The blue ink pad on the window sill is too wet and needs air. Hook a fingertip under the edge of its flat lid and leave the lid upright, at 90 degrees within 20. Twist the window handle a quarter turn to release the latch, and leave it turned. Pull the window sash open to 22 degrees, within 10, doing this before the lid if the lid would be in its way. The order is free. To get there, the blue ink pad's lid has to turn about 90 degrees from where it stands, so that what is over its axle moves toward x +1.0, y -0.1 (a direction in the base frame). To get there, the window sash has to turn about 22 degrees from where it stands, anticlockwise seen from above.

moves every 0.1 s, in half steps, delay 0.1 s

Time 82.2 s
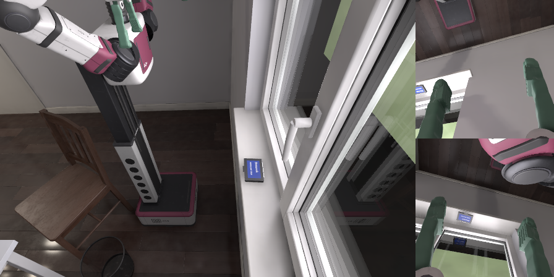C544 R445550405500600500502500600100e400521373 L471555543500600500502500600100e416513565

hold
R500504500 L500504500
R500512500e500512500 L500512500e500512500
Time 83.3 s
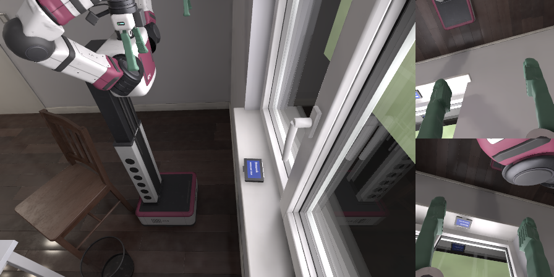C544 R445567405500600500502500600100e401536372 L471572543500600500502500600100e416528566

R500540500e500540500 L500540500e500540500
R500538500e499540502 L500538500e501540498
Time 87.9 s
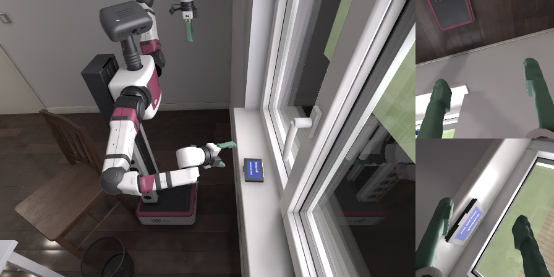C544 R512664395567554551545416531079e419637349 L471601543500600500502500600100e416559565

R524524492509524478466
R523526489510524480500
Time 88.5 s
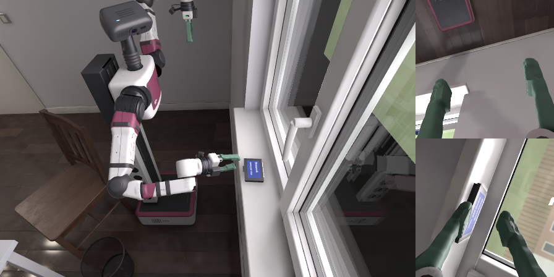C544 R519671392587533536531406512036e414656357 L471601543500600500502500600100e416559565

hold
R519510498
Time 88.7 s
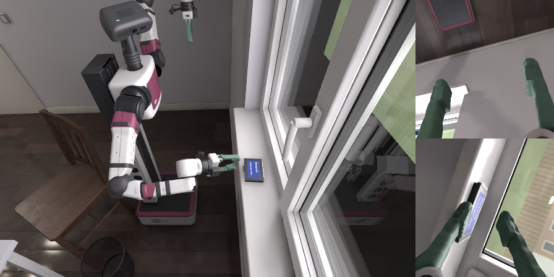C544 R519671392587533536531406512036e414656357 L471601543500600500502500600100e416559565

R537518498501500498500
R541518498
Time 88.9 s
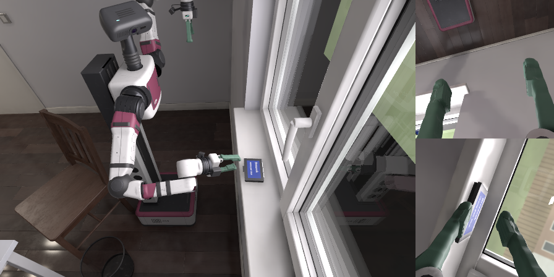C544 R521672392587533536531406512036e415658358 L470601543500600500502500600100e416559565

R539512497498502499500
R538506495
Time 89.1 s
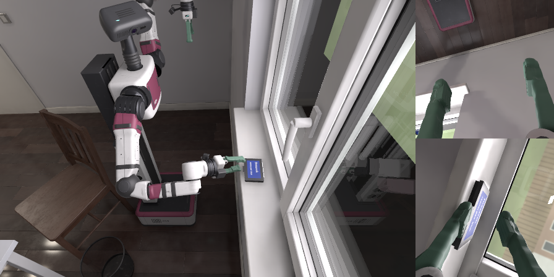C544 R526674392588532536530405511036e419663362 L471601543500600500502500600100e416559565

R537502494500502500500
R536500496500502500500
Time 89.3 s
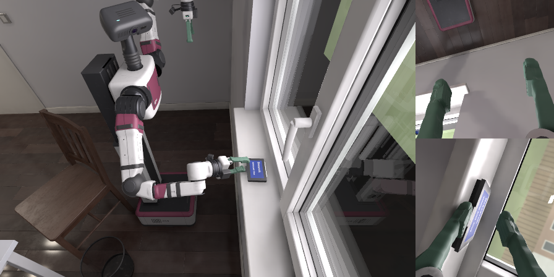C544 R530675391588532535530405512036e423665364 L471601543500600500502500600100e416559565

R536500496
R530500499
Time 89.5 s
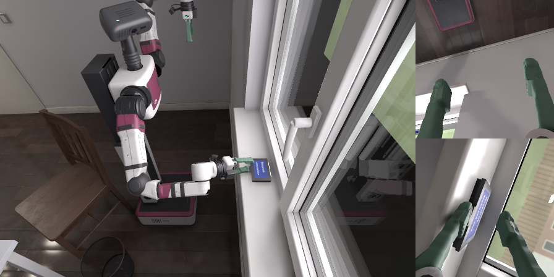C544 R534675391588532534530405511036e427666365 L471601543500600500502500600100e416559565

R524500501
R521502497502502501500
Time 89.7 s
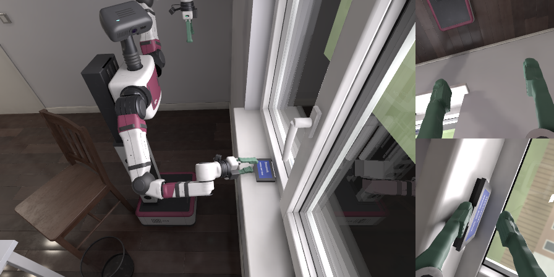C544 R538675390588532534530405511036e431667366 L471601543500600500502500600100e416559565

R521502495505502503500
R516502495516500508500
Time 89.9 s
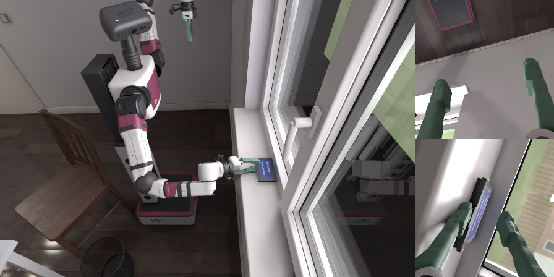C544 R540675390588532534530405510037e433667367 L470601543500600500502500600100e416559565

R513500493527500513500
R513502493530500515500
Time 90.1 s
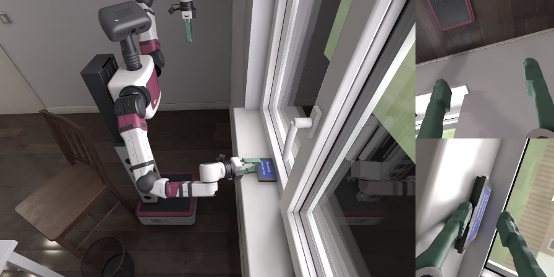C544 R540675390587533536533406505037e434667368 L470600543500600500502500600100e416559565

R513502493530500515500
R513502493532500516500
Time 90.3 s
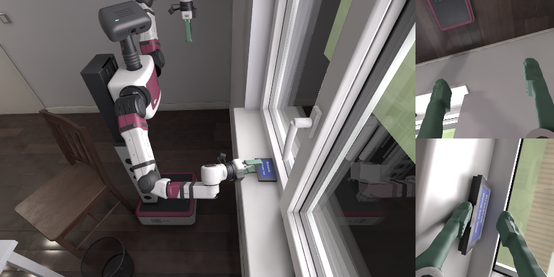C544 R541675389585534541539408494037e436666367 L470601543500600500502500600100e416559565

R513502493531500518500
R512502495529498519500
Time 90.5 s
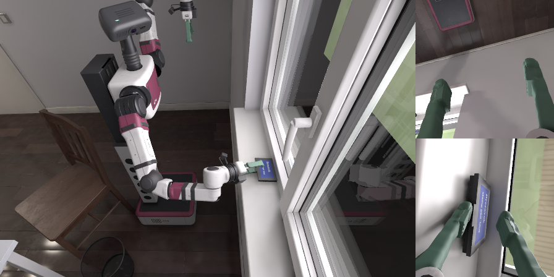C544 R542675388582534545545413483037e438666367 L470601543500600500502500600100e416559565

R512504495529496519500
R512504495528496521500
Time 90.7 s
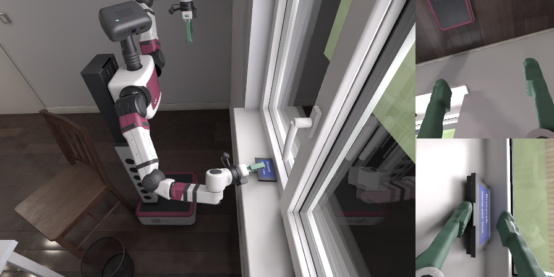C544 R542675388579535550552419475037e441665368 L470601543500600500502500600100e416559565

R511502496526496520500
R510500498516496513500
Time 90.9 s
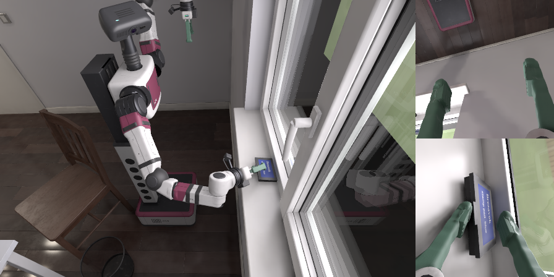C544 R542676387575536556560427467037e444664368 L470601543500600500502500600100e416559565

hold
R506500501501502498500
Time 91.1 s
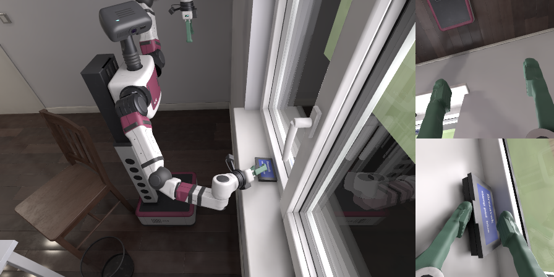C544 R543676387571536560565433464038e447663368 L470601543500600500502500600100e416559565

R506500501
hold
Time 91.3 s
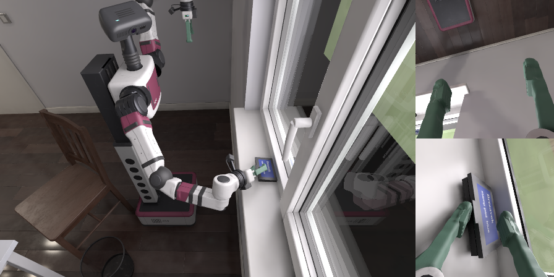C544 R543676387571536560565433464037e447663369 L470601543500600500502500600100e416559565

hold
R498500504
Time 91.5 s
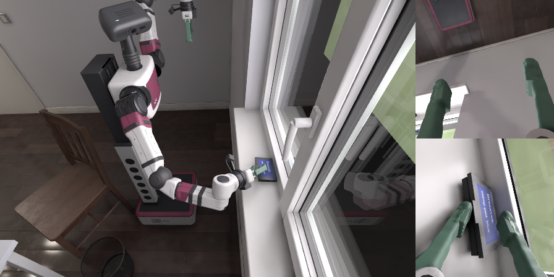C544 R543676387572536560564433463037e447663369 L470601543500600500502500600100e416559565

R492496507
R493488505
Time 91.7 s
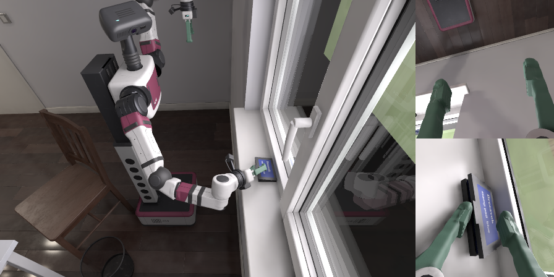C544 R542676387572536560564433463036e446663368 L471601543500600500502500600100e416559565

R499480502
R513482502
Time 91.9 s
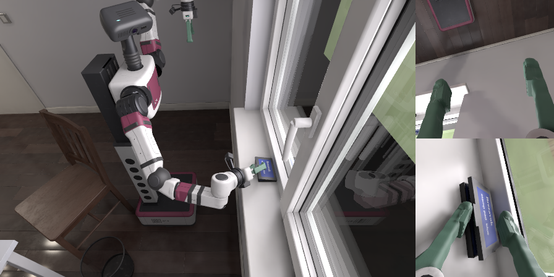C544 R542674388572536559564432463036e445663368 L471601543500600500502500600100e416559565

R523488503499500497500
R521502504
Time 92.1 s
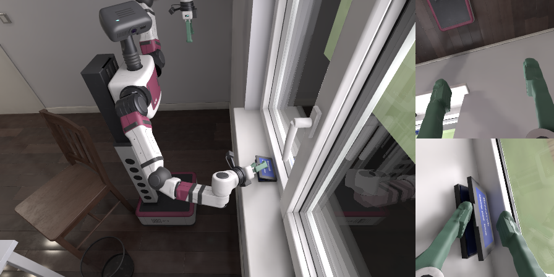C544 R544672388572535560564432463037e446662368 L470601543500600500502500600100e416559565

R512512504
R504510500500502500500
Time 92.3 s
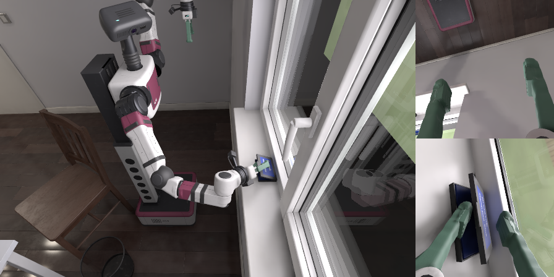C544 R546673388572535559563432463036e448662369 L471601543500600500502500600100e416559565

hold
hold
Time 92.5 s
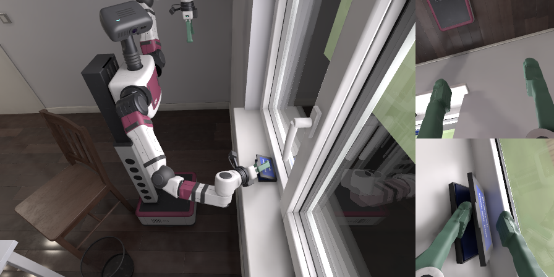C544 R546673388573535559563432463036e448662369 L471601543500600500502500600100e416559565

hold
R496504500
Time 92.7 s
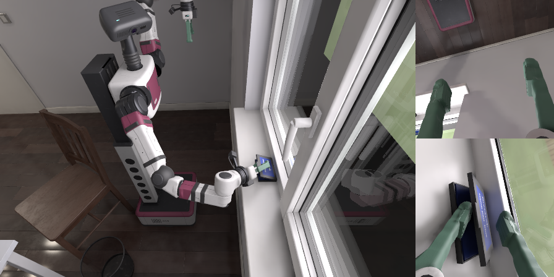C544 R546673388573535559563432463036e448662369 L470601543500600500502500600100e416559565

R489504499498500499500
R487502498499500497500
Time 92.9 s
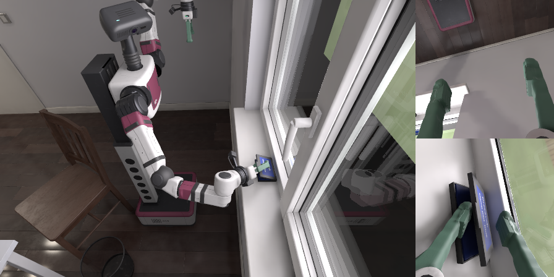C544 R545673388573535559563431463036e448662369 L471601543500600500502500600100e416559565

R487502498497500496500
R489494499494500486500
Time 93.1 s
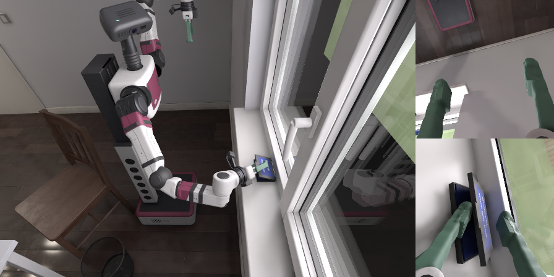C544 R544673388574534559562430463036e446663369 L471601543500600500502500600100e416559565

R491486500488500474500
R497476501487500469500
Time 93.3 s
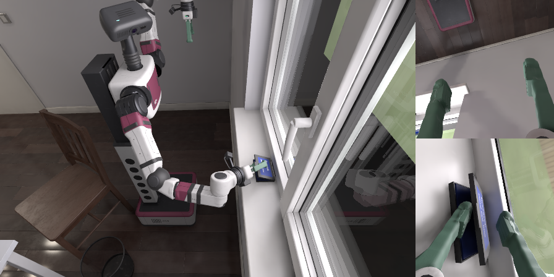C544 R543672388576531557556425465036e444664368 L471601543500600500502500600100e416559565

R502468501488504470500
R511460501490510470500
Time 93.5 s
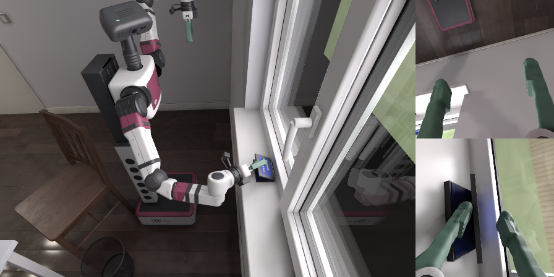C544 R543669388580524556547417469036e442665368 L471601543500600500502500600100e416559565

R518456500492514471500
R527458500494516472500
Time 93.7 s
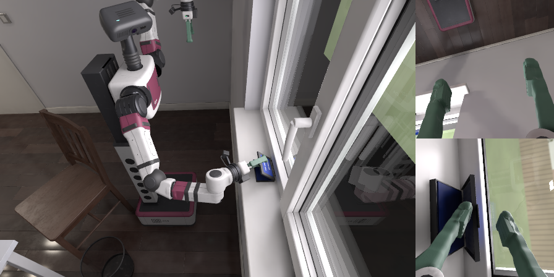C544 R544664388584517551536411471036e440666368 L471601543500600500502500600100e416559565

R533466501494518472500
R535474502490518475500
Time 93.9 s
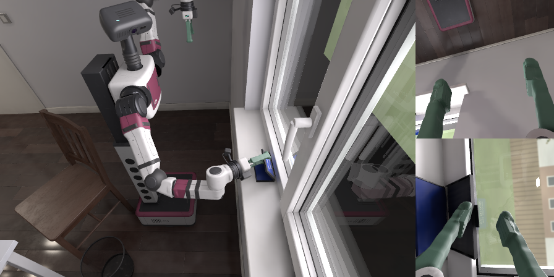C544 R548660388589509545524407471036e441667370 L471601543500600500502500600100e416559565

R530484502490518479500
R524490501493516483500
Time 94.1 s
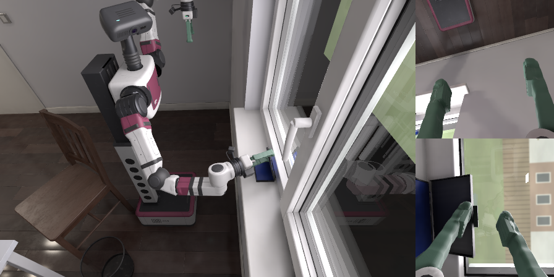C544 R551657388592503539514404474036e442669373 L471601543500600500502500600100e416559565

R518494500496512487500
R515498501496510491500
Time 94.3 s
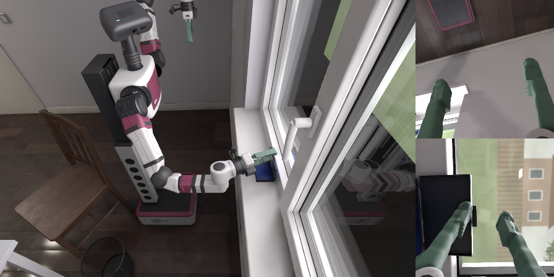C544 R554657389594498534506403476036e444671376 L471601543500600500502500600100e416559565

R511500501495510493500
R493500501
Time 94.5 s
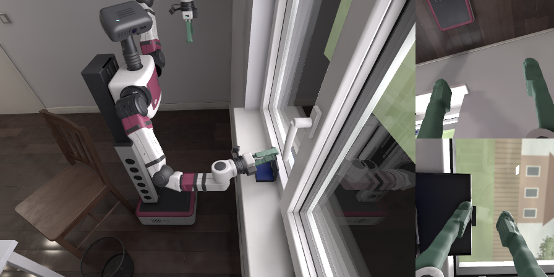C544 R556656389595495530503403477036e445672378 L471601543500600500502500600100e416559565

R473500500501500498500
R462500499500496500500
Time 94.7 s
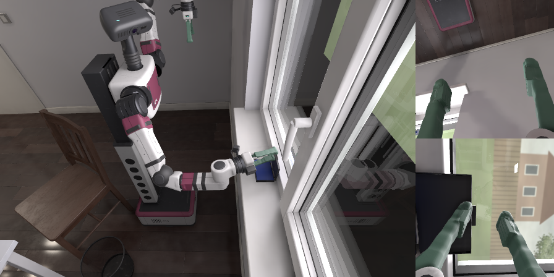C544 R554657389595495529501402478036e444673379 L471601543500600500502500600100e416559565

R464498500
R479500501
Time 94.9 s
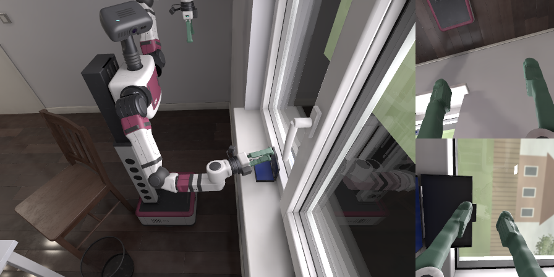C544 R550656389595495531502402478036e441674377 L471601543500600500502500600100e416559565

hold
hold
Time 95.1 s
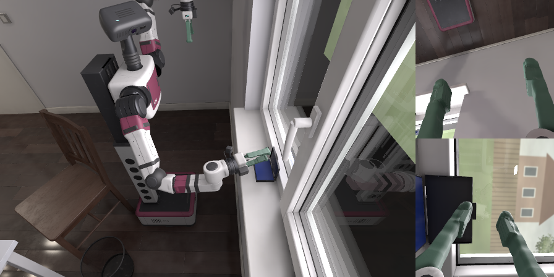C544 R548656389595495531501402478036e438674376 L470601543500600500502500600100e416559565

hold
hold
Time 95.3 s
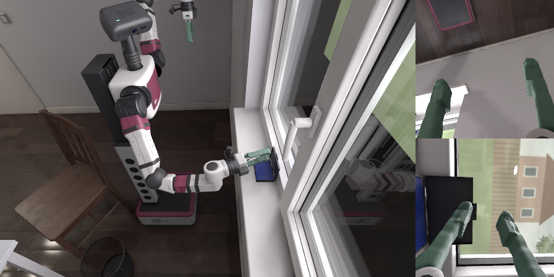C544 R548657389595495531502402478036e438674376 L471601543500600500502500600100e416559565

R490480470513498509516
R484462443524494519500
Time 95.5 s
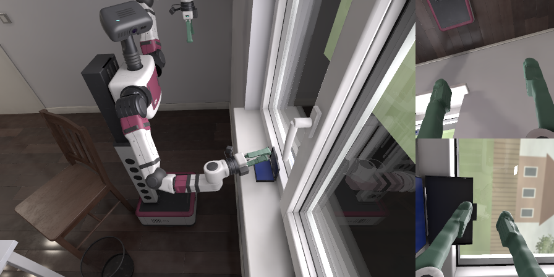C544 R548656388595495531503403477036e438674376 L471601543500600500502500600100e416559565

R484458438526494524500
R487460442525498526500
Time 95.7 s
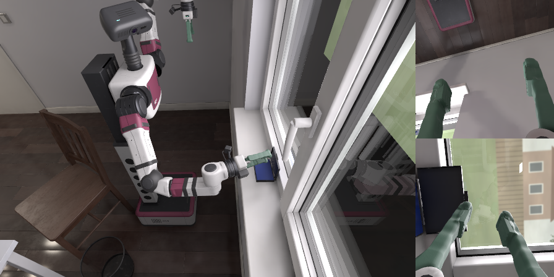C544 R546651381594500533512406467037e437668369 L471601543500600500502500600100e416559565

R488462447523500525500
R488462452523500525500
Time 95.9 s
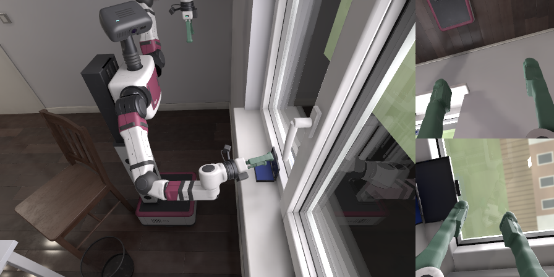C544 R545647374594507534521411459051e436660362 L471601543500600500502500600100e416559565

R489460454523502525500
R487458453522504527500
